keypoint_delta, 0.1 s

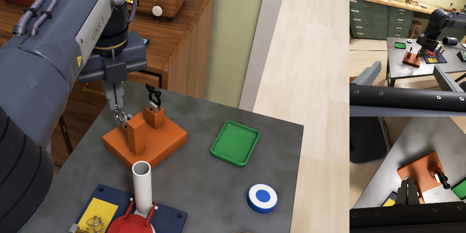R -95 433 455, 0 100 0, 92 0 39, 2. L -245 239 716, 69 43 -58, -57 -16 -80, 110. Camera 555, 2 72 70, 100 -3 0

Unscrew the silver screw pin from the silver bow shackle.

R500499500509499495491500505 L500501500
